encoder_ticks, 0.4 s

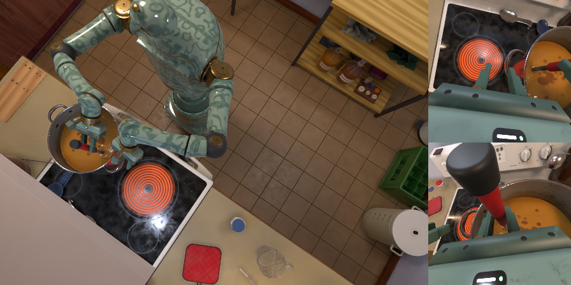R joints 99 20 -75 98 77 -96 -89, 599 -10 310, 77 20 -60, 25 -97 0, 25. L joints 116 36 -92 103 -133 98 36, 560 142 299, 57 -3 -82, -4 -100 1, 36. Torso joints 369. Base. Camera 422 476 1338, -13 -9 -99, -59 81 1
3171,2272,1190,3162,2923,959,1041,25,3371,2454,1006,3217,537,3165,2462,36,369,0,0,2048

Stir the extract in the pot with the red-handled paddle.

3141,2339,1226,3069,2900,1080,847,0,3372,2454,1007,3219,537,3166,2463,36,369,0,0,2048
